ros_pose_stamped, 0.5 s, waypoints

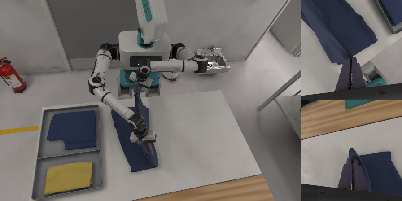R 687 -22 168, 39 32 -86, -13 -91 -40, 4. L 308 -70 221, 1 -13 -99, -40 -91 12, 4. Base. Camera 995 -176 1194, -54 16 -83, 13 99 11
right_pose: {position: {x: 0.6866, y: -0.0217, z: 0.1685}, orientation: {x: -0.959, y: 0.106, z: -0.183, w: 0.187}}
right_gripper: {position: 0.0042}
left_pose: {position: {x: 0.3077, y: -0.0696, z: 0.2213}, orientation: {x: 0.977, y: -0.203, z: 0.020, w: 0.064}}
left_gripper: {position: 0.0039}
base: {forward: 0.0000, left: 0.0000, turn_left: 0.000}

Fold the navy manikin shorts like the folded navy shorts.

right_pose: {position: {x: 0.6909, y: -0.0657, z: 0.1389}, orientation: {x: -0.967, y: 0.018, z: -0.201, w: 0.157}}
right_gripper: {position: 0.0013}
left_pose: {position: {x: 0.3105, y: -0.1325, z: 0.1815}, orientation: {x: 0.935, y: -0.345, z: 0.035, w: 0.077}}
left_gripper: {position: 0.0016}
